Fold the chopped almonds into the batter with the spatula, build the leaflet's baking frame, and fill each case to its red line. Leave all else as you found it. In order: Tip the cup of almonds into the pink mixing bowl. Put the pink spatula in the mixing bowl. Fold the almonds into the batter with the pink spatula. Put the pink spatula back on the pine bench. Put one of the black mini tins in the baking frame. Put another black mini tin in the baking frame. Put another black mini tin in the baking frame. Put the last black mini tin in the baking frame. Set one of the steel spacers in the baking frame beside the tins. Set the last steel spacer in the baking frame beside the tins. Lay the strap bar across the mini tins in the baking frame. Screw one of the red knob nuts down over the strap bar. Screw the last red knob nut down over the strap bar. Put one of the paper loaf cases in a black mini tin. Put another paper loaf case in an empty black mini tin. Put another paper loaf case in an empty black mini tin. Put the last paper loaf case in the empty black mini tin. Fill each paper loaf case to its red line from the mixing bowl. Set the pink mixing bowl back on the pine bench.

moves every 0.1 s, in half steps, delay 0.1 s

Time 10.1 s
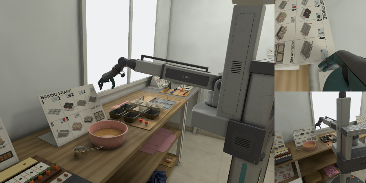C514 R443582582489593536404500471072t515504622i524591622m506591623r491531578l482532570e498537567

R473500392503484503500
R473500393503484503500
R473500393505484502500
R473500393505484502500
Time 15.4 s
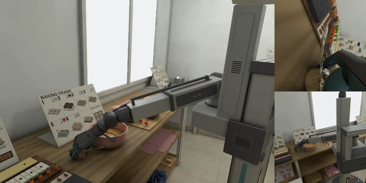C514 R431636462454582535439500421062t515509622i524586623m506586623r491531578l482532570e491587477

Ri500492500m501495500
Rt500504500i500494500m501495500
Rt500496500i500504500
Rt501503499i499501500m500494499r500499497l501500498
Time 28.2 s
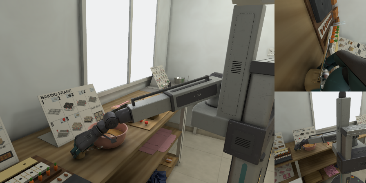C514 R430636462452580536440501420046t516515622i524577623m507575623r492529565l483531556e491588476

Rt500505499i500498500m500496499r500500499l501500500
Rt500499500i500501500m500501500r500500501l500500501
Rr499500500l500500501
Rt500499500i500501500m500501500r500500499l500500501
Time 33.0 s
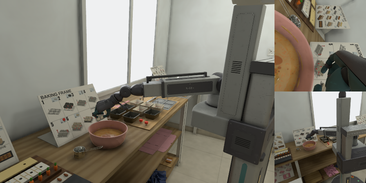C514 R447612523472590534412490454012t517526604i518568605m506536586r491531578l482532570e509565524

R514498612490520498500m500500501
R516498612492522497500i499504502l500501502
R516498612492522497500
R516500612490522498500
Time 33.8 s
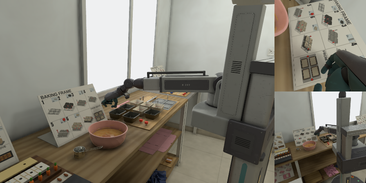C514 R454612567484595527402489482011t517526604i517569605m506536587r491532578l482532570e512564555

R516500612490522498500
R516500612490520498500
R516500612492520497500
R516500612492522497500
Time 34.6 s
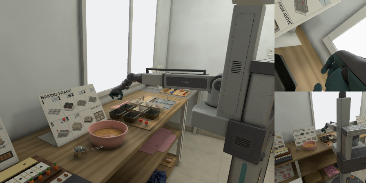C514 R461612616495599515402492516011t517526604i517569605m506536587r491532578l482532570e512562597

R516500612490522498500
R518500611490520498500
R518498611491520500500
R516500612491522500500
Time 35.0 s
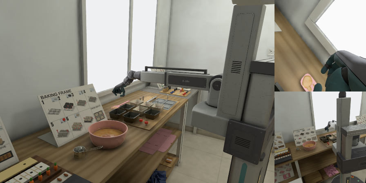C514 R465612640498600508405496532011t517526604i517569605m506536587r491532578l482532570e512561618

R516508612492520497500
R516520607492520497500
R515544586493516499500
R508576551497510499500
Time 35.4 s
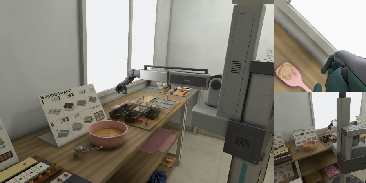C514 R468615663500600501411500546011t517526604i517569605m506536587r491532578l482532570e512565637

R504590524
R501588506500502500500
R500566500
R500540500
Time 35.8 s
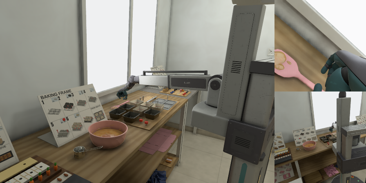C514 R469633667500600499413501549011t517526604i517569605m506536587r491532578l482532570e512580640

R502520499
hold
hold
hold
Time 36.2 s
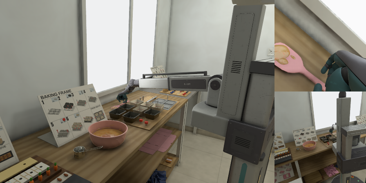C514 R469637667500600500413500549011t517526604i517569605m506536587r491532578l482532570e512582640

hold
hold
R500500500
hold
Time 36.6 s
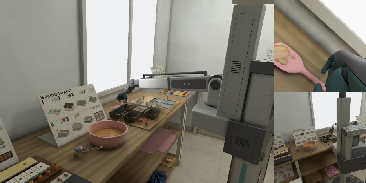C514 R469637667500600500413500549011t517526604i517569605m506536587r491532578l482532570e512582640

hold
hold
R500502500
R498506501
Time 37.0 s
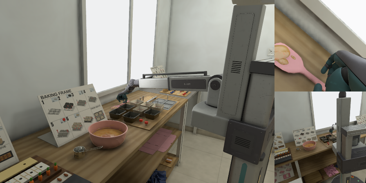C514 R469637667500600500413500549011t517526604i517569605m506536587r491532578l482532570e512582640

R496508500
R496510500500502500500
R496510500
R498510501
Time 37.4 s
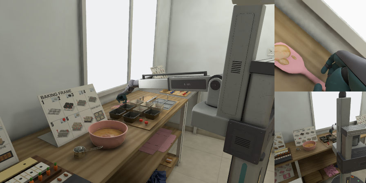C514 R468639667500600500413500550011t517526604i517569605m506536587r491532578l482532570e511584639

R500510500
R500510500
R498508501
R501508502
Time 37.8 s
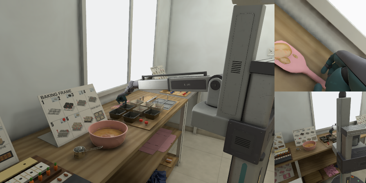C514 R468641667500600500413500550011t517526604i517569605m506536587r491532578l482532570e510586639

R501510502
R501510502
R500510500
R500510500
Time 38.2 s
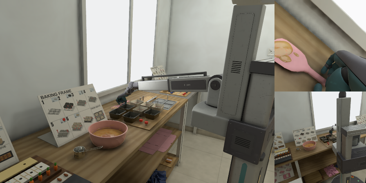C514 R467643667500600500413500550011t517526604i517568605m506536587r491532578l482532570e511588639

R500500500
Ri500501501
hold
hold
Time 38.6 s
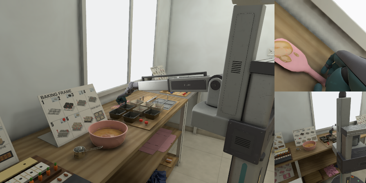C514 R467643667500600500413500550011t517526604i517568605m506536587r491532578l482532570e511588639

hold
hold
Rt500503500i500498500
Rt500505500i500495500
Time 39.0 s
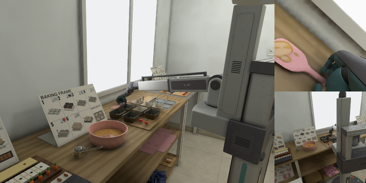C514 R467643667500600500413500550011t517526604i518569605m506536587r491532578l482532570e510588639

hold
Rt500503500i500495499
Rt500502500i501495499
Ri501495499
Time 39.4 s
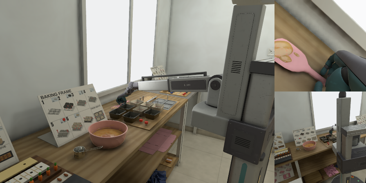C514 R467643667500600500413500550004t517531604i518563605m506536587r491532578l482532570e510588639

Rt500502500i501495499
Rt500503500i500496499
R501502502t500500499i500499499
R501508502t501504497i501496497m500499498r500499497l501500499
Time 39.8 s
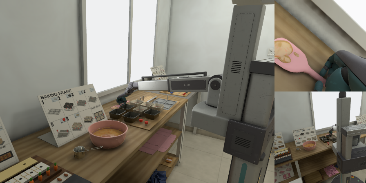C514 R467643667500600500413500550000t517533604i519559604m506536587r491532578l482532570e510588639

R500512500t501508495i502492495m500498496r500499496l502499496
R502514499t501510495i502490495m500498496
Rm500498496r500499496l502499496
Rt500508497i501491496m500498496r500499496l502499496
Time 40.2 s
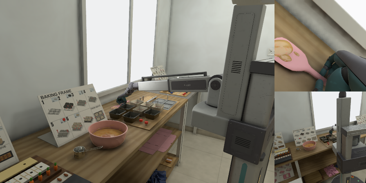C514 R468644667500600500413500550000t518535602i520558602m506534583r491531575l483531567e511588639

R500514500m501499496r500499496l501499496
Rm501499496r500499496l501499496
Rm500499496r500499496l501500496
Rm500499496r500499496
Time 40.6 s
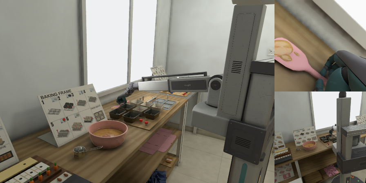C514 R468644667500600500413500550000t518536603i519558602m507533578r491530571l483530561e511589639

Rm500499496r500499496l500500498
Rm500499496r500500496l500500498
Rm500500497r500500496
hold
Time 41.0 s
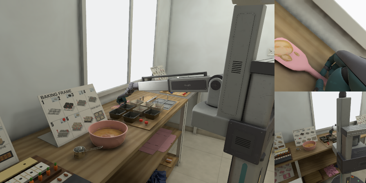C514 R468644667500600500413500550000t518536603i519558602m507532574r492529568l483530558e511589639

Rm500501498r500500496l500501500
R499510503t501505497i502492497m500501498
R499500503t500504497i501493497m500501498
R498484501
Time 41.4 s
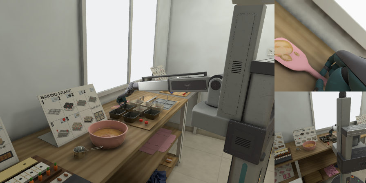C514 R468643667500600500413500550000t518536603i519558603m507532571r492529565l483531557e511588639

R498464501t499503498i500493497
R499444498
R499428489t500502497i501493496
R498430466499500498500
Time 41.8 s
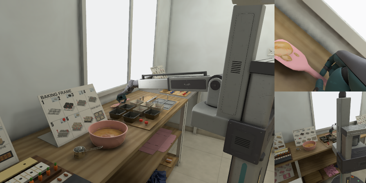C514 R467635666500600500413500550000t518536604i519559604m507533570r492529564l483531557e511579638

R497452431t500502498
R495476403
R495488388t500502498
R495492388
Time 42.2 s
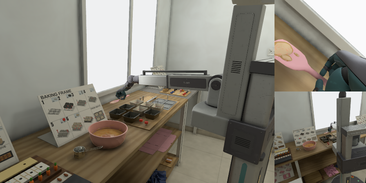C514 R466626650501600500413501550000t518536604i519559604m507533570r492529564l483531556e511572621

R496494390
R496492390498498501500
R495492388
R494492391
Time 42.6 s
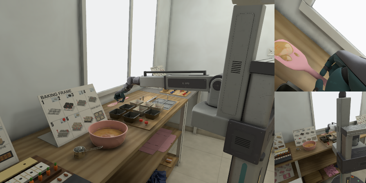C514 R466624629501600500413501549000t518536604i519559604m507533570r492529564l483531556e511571604

R494492391
R495490388
R495490388
R494492391
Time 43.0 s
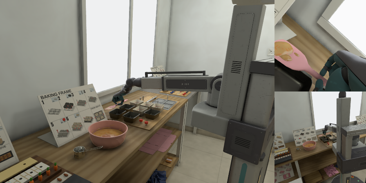C514 R464622602501600500413500549000t518536604i519559604m507533570r492529564l483531556e512569577

R494492391
R496492390497498499500
R496492390
R496492390
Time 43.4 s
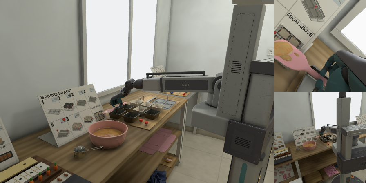C514 R463621577501600500413501549000t518536604i519559604m507533570r492529564l483531557e512567557

R495490392500498500500
R495490392
R496492390
R496492390
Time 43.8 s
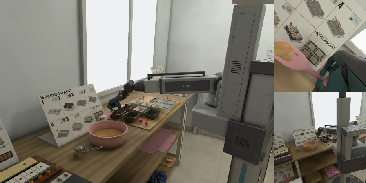C514 R462619556501600500412501548000t518536604i519559604m507533570r492529564l483531556e512566542

R494490391
R494490391
R494492391
R494492391498498501500
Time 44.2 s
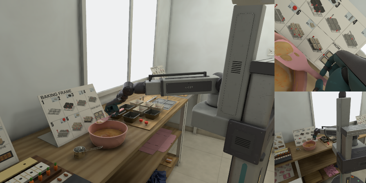C514 R461617529501600500412501548000t518536604i519559604m507533570r492529564l483531557e512564517

R494490391t499501498
R496494399
R498504418
R498516442
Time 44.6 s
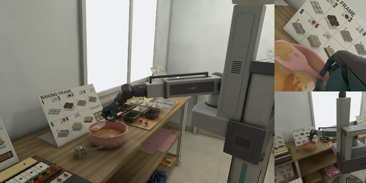C514 R460616506500600500412500547000t518535603i519559604m507533570r492529564l483531557e510563500

R499526474
R499528494
R500524504
R500516504
